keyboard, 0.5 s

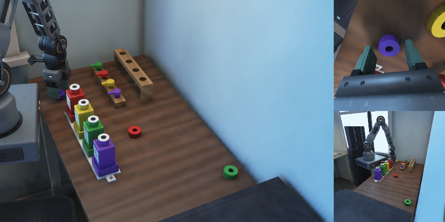R -343 934 1290, 0 100 0, 23 0 97, 60. Base. Camera 1728, 3 62 79, 100 -5 0

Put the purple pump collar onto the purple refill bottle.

> f17
